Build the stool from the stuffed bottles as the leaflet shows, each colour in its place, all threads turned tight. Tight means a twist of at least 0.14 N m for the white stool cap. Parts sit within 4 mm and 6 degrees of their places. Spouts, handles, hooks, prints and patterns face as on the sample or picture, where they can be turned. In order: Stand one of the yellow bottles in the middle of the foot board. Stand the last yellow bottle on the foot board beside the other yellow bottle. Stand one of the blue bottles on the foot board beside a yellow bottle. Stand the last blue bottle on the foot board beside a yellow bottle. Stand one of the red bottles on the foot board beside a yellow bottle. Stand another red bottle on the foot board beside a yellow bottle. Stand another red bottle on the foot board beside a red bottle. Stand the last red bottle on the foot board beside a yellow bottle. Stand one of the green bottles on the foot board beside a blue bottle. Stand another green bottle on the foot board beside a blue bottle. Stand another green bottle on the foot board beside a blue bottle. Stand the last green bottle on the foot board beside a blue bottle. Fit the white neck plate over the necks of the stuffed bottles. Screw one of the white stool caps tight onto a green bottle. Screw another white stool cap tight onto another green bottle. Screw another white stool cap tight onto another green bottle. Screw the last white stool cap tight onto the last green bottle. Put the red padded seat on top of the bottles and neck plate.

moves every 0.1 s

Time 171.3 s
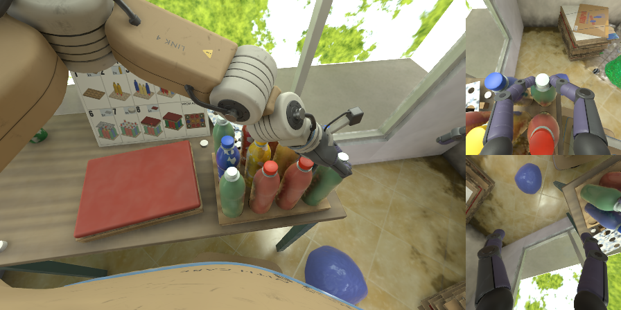C555 R610564294506599514410500543126t500426646i500574647e627494236 L560588309575564513517500402021t500518646i500480647e457518307 E507555

Lt500504500i500496500
Lt500508500i500493500
Li500495500
hold
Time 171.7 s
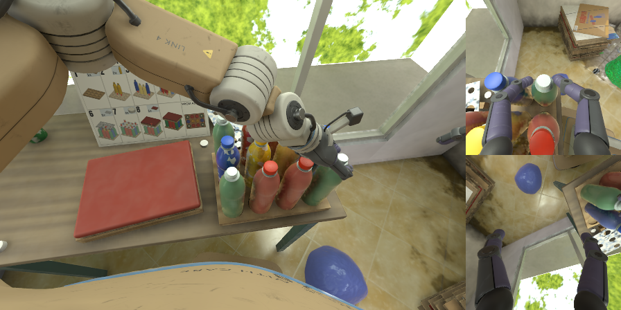C555 R610564294506599514410500543126t500426646i500574647e626494236 L560588309575564513517500402035t500526646i500474647e457518307 E507555

Lt500501500
L498495499t500503500i500497500
L496489499
L489483500500499501500
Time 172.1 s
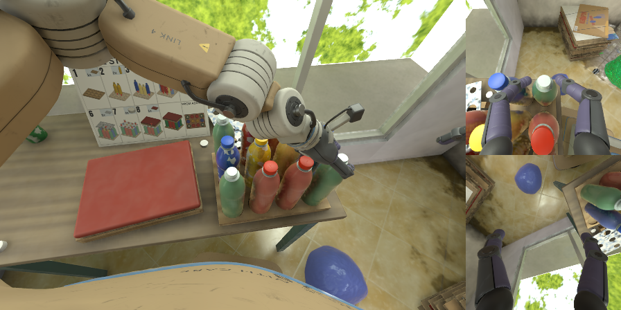C555 R610564294506599514410500543126t500426646i500574647e626494236 L559586309575565513518500402040t500529646i500472647e456517307 E507555

L478479502499497502500
L465482506497494503500
L454487509495491504500e469479501
L449492511495489505500
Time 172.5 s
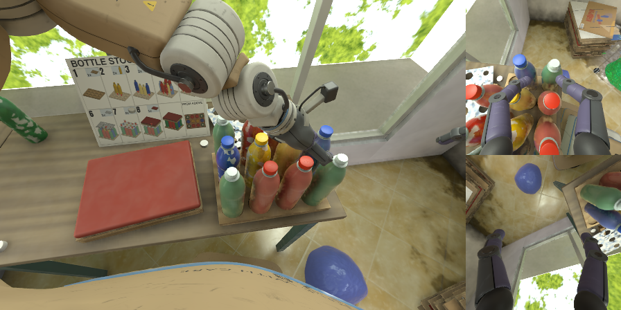C555 R610564294506599514410500543126t500426646i500574647e627494236 L543579312570569518528496404041t500529646i500471647e445508308 E507555

L447493512495488506500
L449494511495488506500
L448493511496488505500
L448493512496487505500
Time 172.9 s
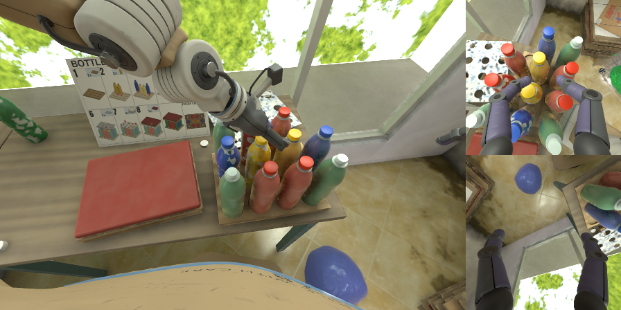C555 R610564294506599514410500543126t500426646i500574647e627494236 L520577318561575526546493411041t500529646i500471647e429502307 E507555

L448494512496487505500
L448494512497488505500e467488488
L448494512497488505500
L448493511497487505500
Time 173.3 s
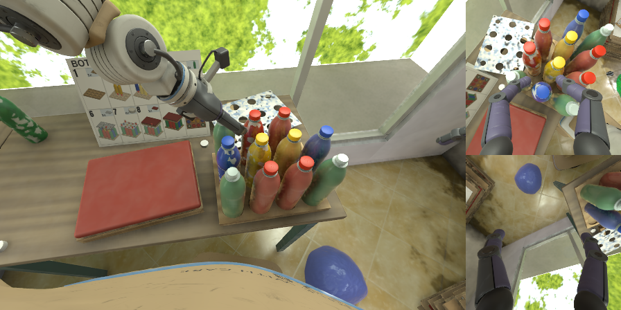C555 R610564294506599514409500543126t500426646i500574647e627494236 L498575324550580532562492422041t500529646i500471647e413497302 E507555

L448494511497487505500
L448494512497487505500
L448493512498486504500e470497482
L447493512499486504500e471498480
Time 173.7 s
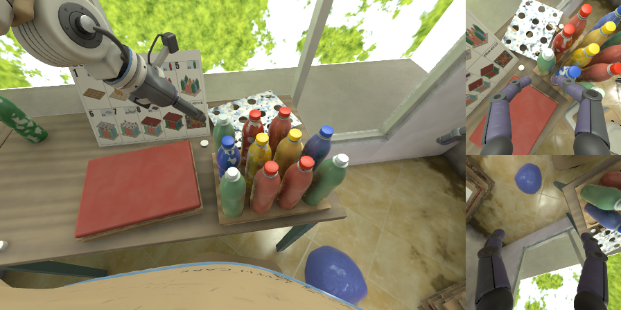C555 R610564294506599514410500543126t500426646i500574647e627494236 L475572330539584539577494436041t500529646i500471647e399495294 E507555

L448494512499487504500e473501482
L448494512499487504500e474504483
L448494512499486503500e476505483
L449494512499486503500
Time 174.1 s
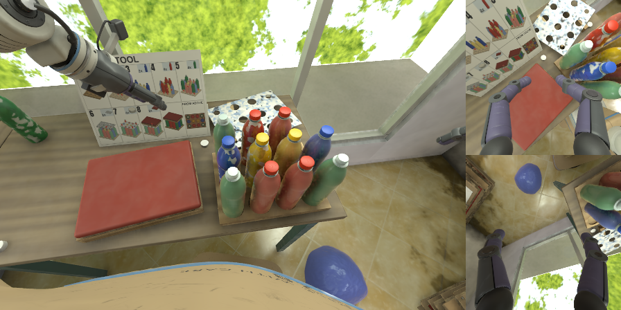C555 R610564294506599514410500543126t500426646i500574647e627494236 L452570336527586544588496453041t500529646i500471647e386497286 E507555

L449493512500486504500
L448494512501486504500
L449494512501487503500
L449495512501486503500e486508487
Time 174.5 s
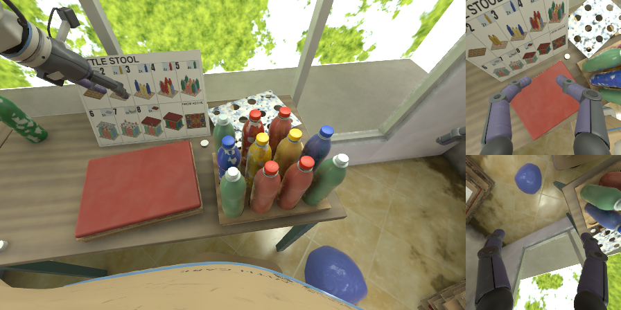C555 R610564294506599514410500543126t500426646i500574647e627494236 L429568343514587548596500472041t500529646i500471647e377502279 E507555

L449496512502486503500e489507488
L449496512502487503500e489509490
L449496512502487503500e490510492
L450498512503486503500e492510494
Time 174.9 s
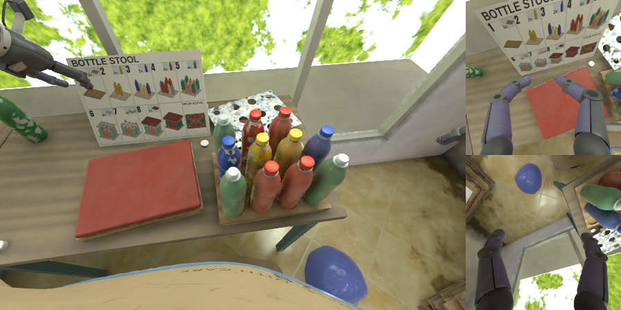C555 R610564294507599514410500543126t500426646i500574647e627494236 L407567349501586552600504492041t500529646i500471647e371507274 E507555

L449500512504486503500e492511494
L449500513504486503500e492514496
L449502513504486503500e493516498
L448504512504486503500e494514498
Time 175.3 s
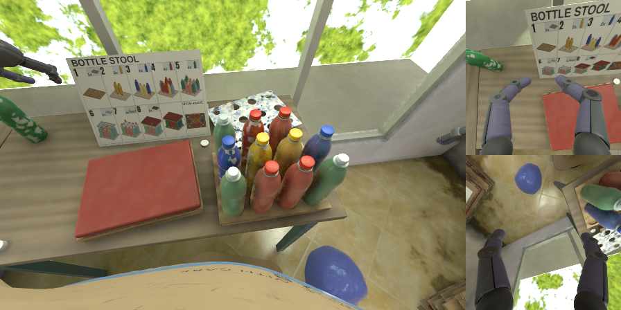C555 R610564294507599514410500543126t500426646i500574647e628494236 L384568355488583555599506513041t500529646i500471647e367513271 E507555

L449505512505487502500e495511497
L450505513505487502500e496513499
L448506513506487503500
L448508512506487503500
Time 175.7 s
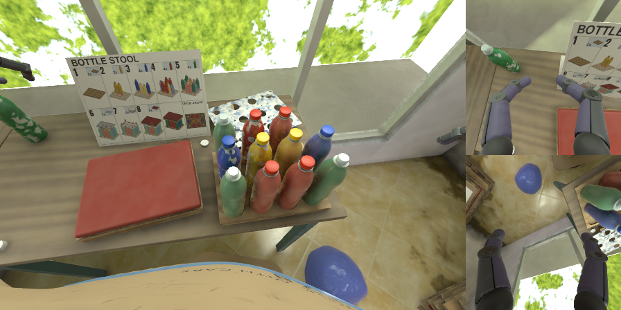C555 R610564294507599514410500543126t500426646i500574647e628494236 L361571361475579557595507532041t500529646i500471647e365519270 E507555

L450507512506487503500
L451507512507487503500e500510507
L450507513507487502500e501513509
L450507512507488502500e503508510
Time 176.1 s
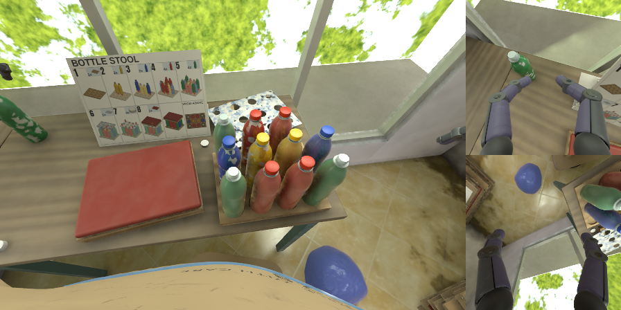C555 R610564294507599514410500543126t500426646i500574647e628494236 L339576366463574557586505550041t500529646i500471647e365524272 E507555

L449507512508488503500
L453506513508489503500
L456506512508490503500
L465504509506492502500
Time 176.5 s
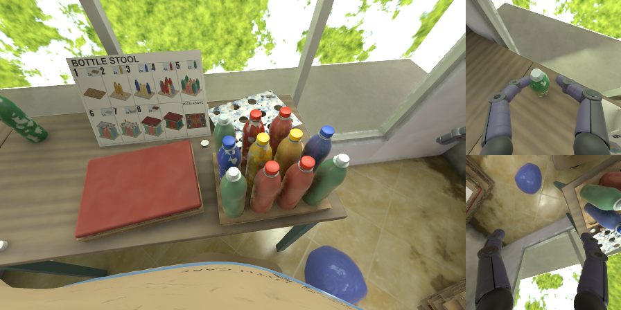C555 R610564294507599514410500543126t500426646i500574647e628494236 L318580372452567557577501563041t500529646i500471647e368526278 E507555

L478501506504494502500
L488499504503497502500
L497498501502499501500
hold
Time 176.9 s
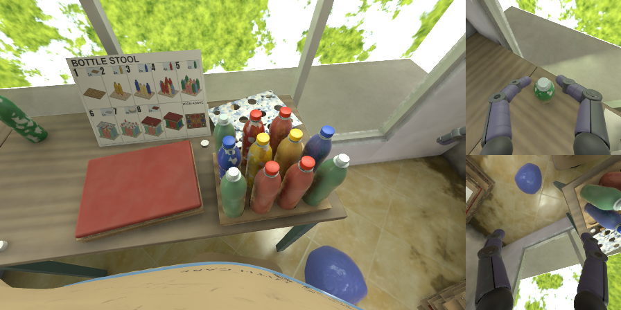C555 R610564294507599514410500543126t500426646i500574647e628494236 L313580373449565557575500567041t500529646i500471647e370527283 E507555

hold
hold
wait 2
L503497499
L504497499
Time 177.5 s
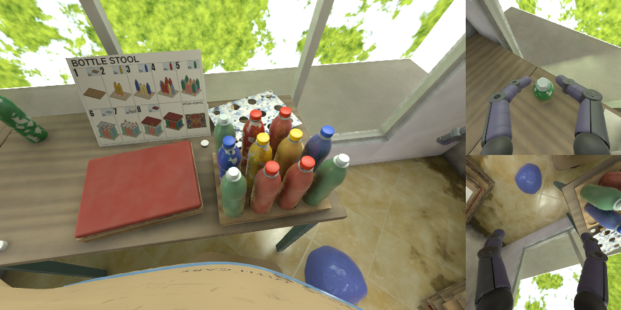C555 R610564294507599514410500543126t500426646i500574647e628494236 L313580374449564557575500567041t500529646i500471647e370527283 E507555

hold
hold
L501499499
L500503499
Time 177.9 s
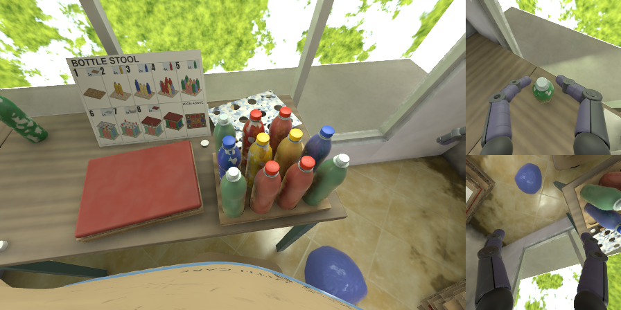C555 R610564294507599514410500543126t500426646i500574647e628494236 L314581374449564557575500567041t500529646i500471647e370527283 E507555

L499509500
L497515501
L497518502t500494500i500506500
L498515501
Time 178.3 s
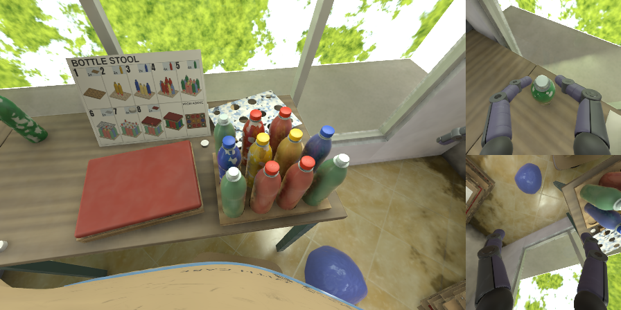C555 R610564294507599514410500543126t500426646i500574647e628494236 L312588375449564557574500567035t500526646i500474647e372531285 E507555

L499510500t500494500i500506500
L500504499t500494500i500506500
L501499499t500494500i500506500
Lt500494500i500506500
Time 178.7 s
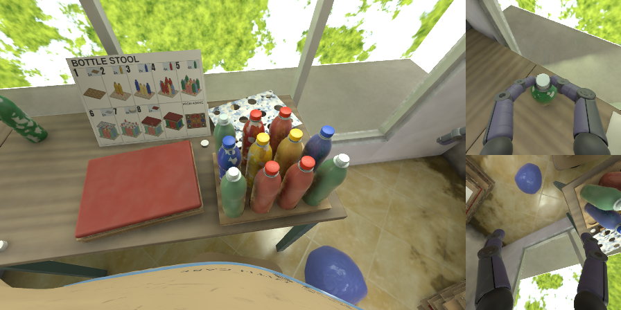C555 R610564294507599514410500543126t500426646i500574647e628494236 L312590375449564557575500567022t500519646i500480647e373533287 E507555

Lt500494500i500506500
Lt500497499i500505498
Lt500494497i500511495
Lt500491495i500516493
hold
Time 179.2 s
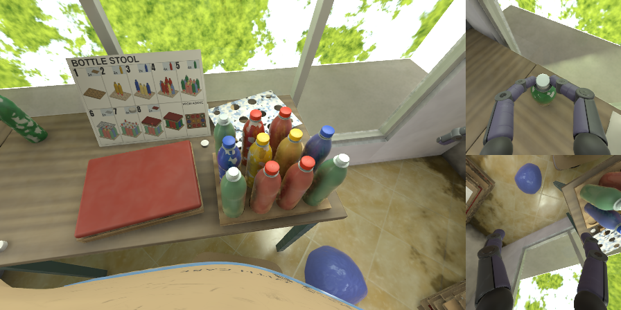C555 R610564294507599514410500543126t500426646i500574647e628494236 L312590375449564557575500567019t500518646i500482646e373533287 E507555

Li500514495
Lt500491497
hold
hold
L501497498
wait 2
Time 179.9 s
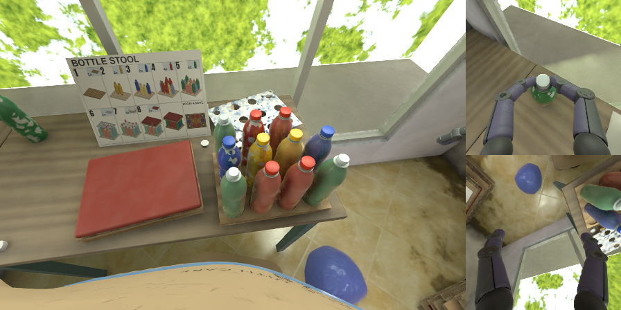C555 R610564294507599514410500543126t500426646i500574647e628494236 L311590375449564557575500567019t500518646i500482646e373533287 E507555

L501492498
L502486498
L502477498
L505468497
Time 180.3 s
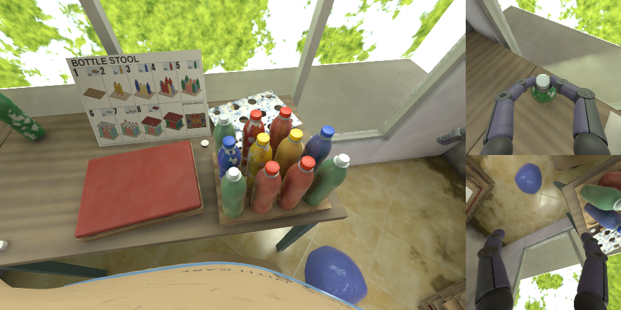C555 R610564294507599514410500543126t500426646i500574647e628494236 L312585375449564557575500567019t500518646i500482646e373530286 E507555

L514461496500503500500
L524457495500506500500
L532457495500507500500
L535457495500507500500
